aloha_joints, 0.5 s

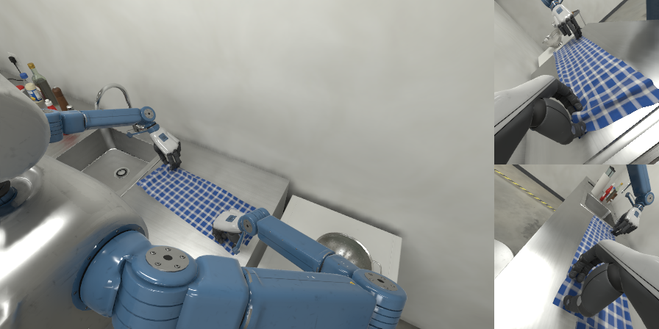R joints 52 55 -94 115 66 -33 -22, 483 -133 81, 1 0 -100, 16 99 0, 41, tips 22 26 177, 34 87 178, 9 89 178, -14 57 94, -30 55 85. L joints 58 45 -81 60 118 -67 -98, 732 359 82, 0 -1 -100, 12 99 -1, 28, tips 21 -48 176, 33 -97 177, 9 -97 177, -14 -58 92, -31 -56 83. Torso joints 641. Camera -10 -437 1149, 63 29 -72, 45 -89 3
[1.013, 0.777, -1.411, 1.043, 2.054, -1.162, -1.705, 0.20, 0.021, -0.048, 0.176, 0.033, -0.097, 0.177, 0.009, -0.097, 0.177, -0.014, -0.058, 0.092, -0.031, -0.056, 0.083, 0.902, 0.956, -1.640, 2.004, 1.158, -0.582, -0.381, 0.30, 0.022, 0.026, 0.177, 0.034, 0.087, 0.178, 0.009, 0.089, 0.178, -0.014, 0.057, 0.094, -0.030, 0.055, 0.085, 0.641]

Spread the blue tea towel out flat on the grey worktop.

[1.011, 0.775, -1.411, 1.038, 2.056, -1.164, -1.708, 0.22, 0.022, -0.046, 0.176, 0.033, -0.097, 0.177, 0.009, -0.097, 0.177, -0.014, -0.058, 0.092, -0.030, -0.056, 0.083, 0.891, 0.949, -1.644, 1.987, 1.173, -0.554, -0.407, 0.13, 0.022, 0.029, 0.177, 0.034, 0.076, 0.178, 0.009, 0.078, 0.177, -0.014, 0.057, 0.093, -0.030, 0.055, 0.085, 0.641]
